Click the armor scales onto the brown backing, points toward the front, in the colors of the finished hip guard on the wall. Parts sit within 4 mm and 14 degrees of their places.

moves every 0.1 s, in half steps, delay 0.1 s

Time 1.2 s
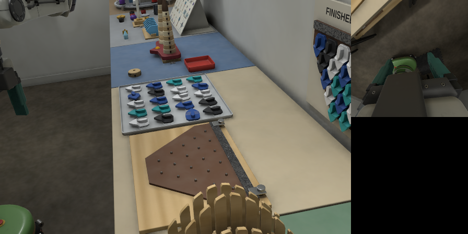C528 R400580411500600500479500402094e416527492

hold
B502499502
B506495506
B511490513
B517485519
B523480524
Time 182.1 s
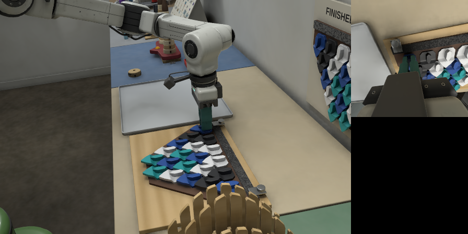C528 R505622461499600500516500401009e449554526

R498520498
R498522498
R498512498
R498498498
R498496498
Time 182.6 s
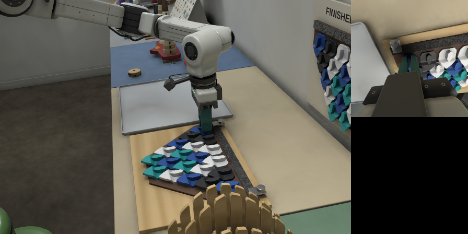C528 R505622461499600500516500401011e449554526

hold
hold
R498496498500500500512
R498498498
hold
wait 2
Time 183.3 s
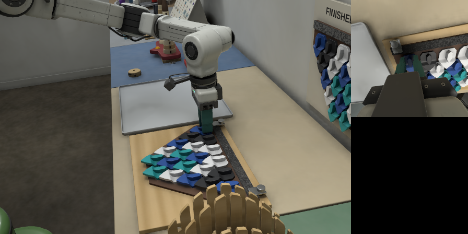C528 R505622461499600500516500401023e449554526

hold
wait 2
R498486498
R498472498e519492479
R496448498e523478483
R498426498500500498500
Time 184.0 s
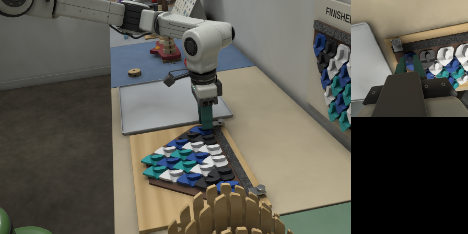C528 R505616461500600500516500401023e450550527

R498410496
R498406496
R496422496
R496446496
R496472496e517494479
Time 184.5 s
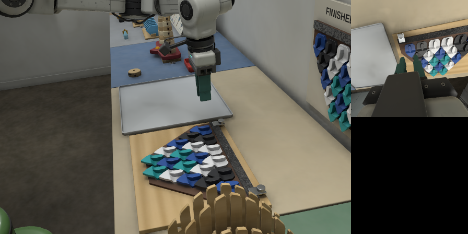C528 R505596461501600500516500401023e452541529

hold
hold
hold
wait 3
R498498494
R498498494498500500500
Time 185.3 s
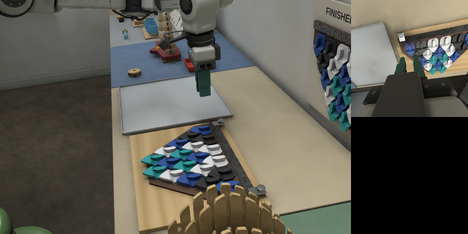C528 R505595461500600500516500401023e453539529

R496498496
hold
hold
hold
hold
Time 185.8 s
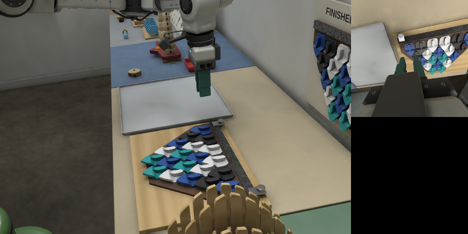C528 R505595461500600500516500401023e453540529

hold
hold
hold
hold
hold
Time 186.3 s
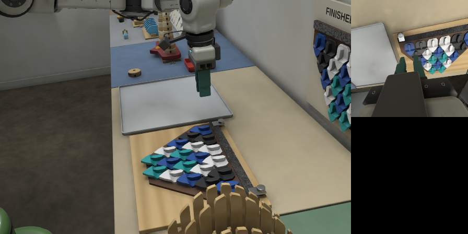C528 R505595461500600500516500401023e453540529

done
